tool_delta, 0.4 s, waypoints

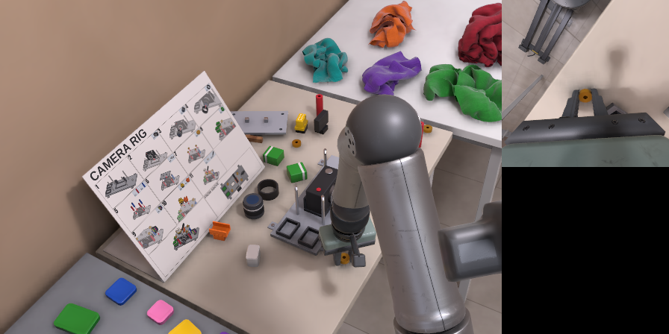R 103 1049 815, -3 99 16, -98 0 -20, 23. Base. Camera 1063, -7 68 73, 99 10 0

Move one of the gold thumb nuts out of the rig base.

R500500501500500500515
